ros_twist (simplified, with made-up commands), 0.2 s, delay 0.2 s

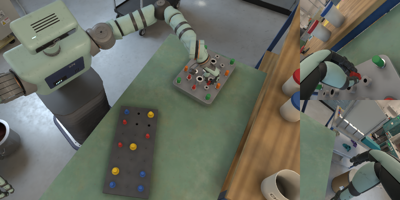R 508 -323 335, 0 0 -100, 98 -21 0, 81, tips 13 -10 103, 18 89 104, 3 90 105. L 606 482 95, -1 0 -100, -82 -57 1, 5, tips 13 -32 104, 20 -50 105, 5 -49 105. Base. Camera 845 -125 908, -37 35 -86, 68 74 1

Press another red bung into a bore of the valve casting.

right_twist: {linear: {x: 0.000, y: 0.000, z: 0.000}, angular: {x: 0.00, y: 0.00, z: 0.00}}
right_gripper: {position: 0.081}
right_thumb: {thumb_x: 0.000, thumb_y: 0.000, thumb_z: 0.000}
right_index: {index_x: 0.000, index_y: 0.000, index_z: 0.000}
right_middle: {middle_x: 0.000, middle_y: 0.000, middle_z: 0.000}
left_twist: {linear: {x: -0.001, y: -0.002, z: 0.001}, angular: {x: 0.00, y: 0.00, z: 0.00}}
left_gripper: {position: 0.000}
left_thumb: {thumb_x: 0.000, thumb_y: 0.000, thumb_z: 0.000}
left_index: {index_x: 0.000, index_y: 0.000, index_z: 0.000}
left_middle: {middle_x: 0.000, middle_y: 0.000, middle_z: 0.000}
cmd_vel: {linear: {x: 0.000, y: 0.000}, angular: {z: 0.00}}
